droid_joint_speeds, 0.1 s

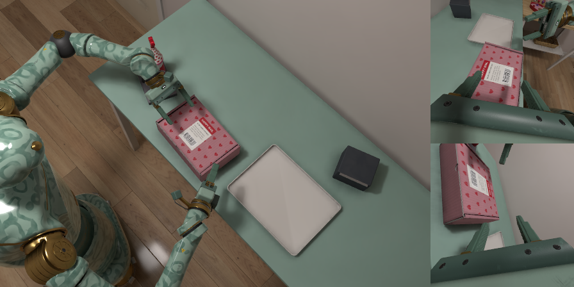R joints 47 53 -35 111 -113 35 -101, 608 -177 158, 67 69 -26, 30 6 95, 60. L joints 91 40 -76 92 -90 57 -47, 606 63 167, 24 -76 -61, -96 -28 -2, 86. Torso joints 231. Base. Camera 413 -549 1439, 18 33 -93, 89 -46 1

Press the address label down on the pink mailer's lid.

[0.01, -0.01, -0.01, -0.04, 0.04, 0.00, -0.04, 0.46, 0.02, 0.07, 0.02, 0.04, 0.03, 0.06, -0.02, 0.22, 0.000, 0.000, 0.000, 0.00]
